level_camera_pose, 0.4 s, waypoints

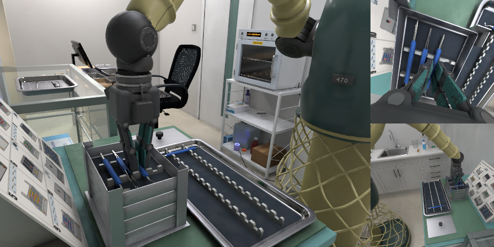R -90 248 451, 0 100 -1, 85 0 52, 9. Camera 375, 1 35 94, 100 -3 0
R478562363500600499585500552009

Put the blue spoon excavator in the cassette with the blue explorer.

R478559363500600500585500553024
